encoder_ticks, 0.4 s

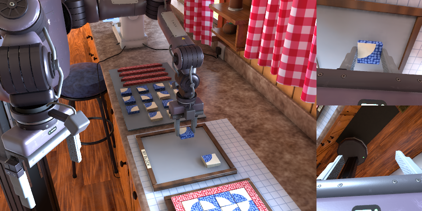R joints -21 140 24 102 -72 43 130, 469 -336 360, 0 0 -100, 0 -100 0, 110. L joints 90 47 -111 94 -70 -1 89, 485 251 71, -1 0 -100, 74 67 0, 49. Torso joints 904. Base. Camera 826 -625 762, -39 76 -53, 90 44 -2
1804,3643,2326,3203,1233,2537,3523,110,3073,2587,787,3120,1257,2032,3059,49,904,0,0,2048

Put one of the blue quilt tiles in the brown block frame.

1806,3642,2326,3206,1232,2537,3523,110,3051,2435,771,2883,1286,2099,2983,43,904,0,0,2048
